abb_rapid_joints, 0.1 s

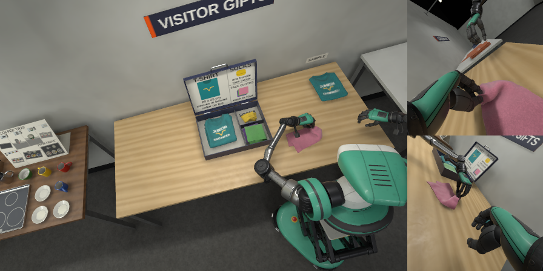R joints 72 110 -58 128 128 -39 -38, 434 -299 946, 19 18 -96, 69 67 26, 29, tips 15 25 124, 20 69 125, 4 69 125, -13 69 122, -28 71 109. L joints 74 31 -64 85 112 -53 -56, 549 -50 857, 2 -43 -90, -2 90 -43, 0, tips 21 -39 125, 27 -54 126, 5 -52 126, -13 -47 121, -28 -49 109. Torso joints 166. Base. Camera -97 583 2270, 48 4 -87, -21 -96 -16
T_ROB_R: MoveAbsJ [72.3,109.6,-58.5,128.1,128.3,-39.4,-38.3], vmax, fine, tool0;
T_ROB_R: g_MoveTo 28.5;
T_ROB_R: Set_thumb [14.8,25.2,124.5];
T_ROB_R: Set_index [20.5,68.8,125.1];
T_ROB_R: Set_middle [4.2,68.6,124.7];
T_ROB_R: Set_ring [-12.7,68.7,121.8];
T_ROB_R: Set_little [-27.9,70.7,108.9];
T_ROB_L: MoveAbsJ [74.4,30.8,-64.0,84.5,112.3,-52.9,-56.1], vmax, fine, tool0;
T_ROB_L: g_MoveTo 0.0;
T_ROB_L: Set_thumb [21.3,-38.5,124.7];
T_ROB_L: Set_index [26.9,-54.1,126.2];
T_ROB_L: Set_middle [4.6,-52.0,125.6];
T_ROB_L: Set_ring [-12.6,-46.7,121.4];
T_ROB_L: Set_little [-28.1,-48.5,109.4];
Set_torso [165.9];
Set_base [0.0,0.0,0.0];

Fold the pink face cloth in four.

T_ROB_R: g_MoveTo 28.4;
T_ROB_R: Set_thumb [14.8,25.3,124.5];
T_ROB_R: Set_index [20.8,69.5,125.7];
T_ROB_R: Set_middle [4.2,68.4,124.9];
T_ROB_R: Set_ring [-12.8,69.3,121.4];
T_ROB_R: Set_little [-27.8,70.7,108.9];
T_ROB_L: MoveAbsJ [74.7,30.5,-64.3,84.0,112.1,-53.1,-55.8], vmax, fine, tool0;
T_ROB_L: Set_thumb [19.6,-70.5,109.1];
T_ROB_L: Set_index [19.3,-36.2,118.3];
T_ROB_L: Set_middle [5.0,-43.7,121.2];
T_ROB_L: Set_little [-28.0,-48.5,109.4];
